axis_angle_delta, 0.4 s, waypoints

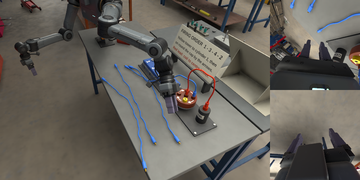R 577 -188 673, 0 0 -100, 0 -100 0, 94. L 267 944 932, 31 62 -72, -86 -13 -48, 32. Base. Camera 745 1220 1553, -49 -54 -69, -74 67 0

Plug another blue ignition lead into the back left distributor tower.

right position: 0.0 0.0 0.0
left position: 2.2 5.2 -3.6; rotation: 0.33 0.67 -0.66 32.7
base: 0.0 0.0 0.0
